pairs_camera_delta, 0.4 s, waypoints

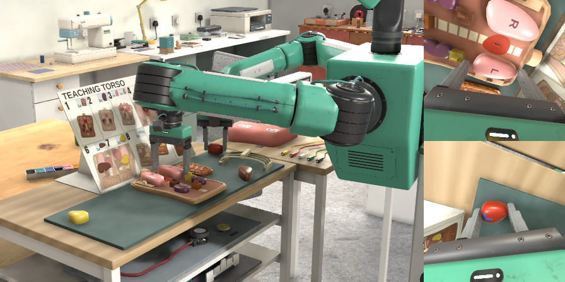R 12 18 2011, 0 96 29, 99 4 -13, 48. L -116 72 1783, 0 96 28, -89 -13 44, 90. Camera 1411, 0 -96 -29

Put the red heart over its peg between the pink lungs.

R: position x=-24 y=-24 z=-56 rotation rx=-0.2 ry=+2.2 rz=+0.7 grip=-4 | L: position x=-38 y=-13 z=-63 rotation rx=-0.1 ry=+10.2 rz=+3.2 grip=-11
